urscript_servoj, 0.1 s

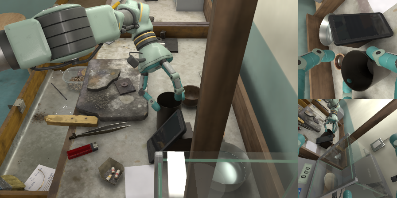R joints 62 49 -29 114 -83 64 -144, 484 -109 1139, 25 96 -14, 94 -20 29, 142, tips 0 -82 147, 71 41 147, -71 41 147. L joints 100 17 116 61 57 132 61, 589 444 895, 42 -65 -64, -90 -21 -38, 64, tips 0 44 146, 28 -16 145, -38 -22 147. Torso joints 257. Camera 539 -103 1370, -1 75 -66, 100 2 0
servoj([1.0839, 0.8575, -0.5044, 1.9864, -1.4545, 1.1088, -2.5157]) # right
rq_move(0) # right
set_thumb([0.000, -0.082, 0.147]) # right
set_index([0.071, 0.041, 0.147]) # right
set_middle([-0.071, 0.041, 0.147]) # right
servoj([1.7486, 0.3052, 2.0189, 1.0631, 0.9889, 2.2952, 1.0666]) # left
rq_move(140) # left
set_thumb([0.000, 0.044, 0.146]) # left
set_index([0.028, -0.016, 0.145]) # left
set_middle([-0.038, -0.022, 0.147]) # left
set_torso([0.257])

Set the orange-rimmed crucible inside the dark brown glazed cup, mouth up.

rq_move(138) # left
set_index([0.029, -0.017, 0.145]) # left
set_middle([-0.039, -0.023, 0.147]) # left
